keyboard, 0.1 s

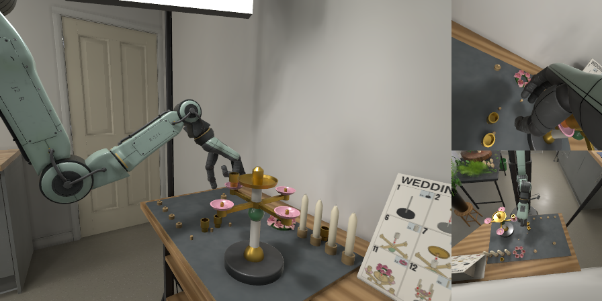R -1 245 749, -1 100 -1, 97 1 26, 42, tips 20 26 149, 31 87 150, 9 87 150, -14 49 79. Base. Camera 1277, 0 18 98, 100 -3 0

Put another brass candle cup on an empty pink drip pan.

> a3 f15 w9 e4 x1
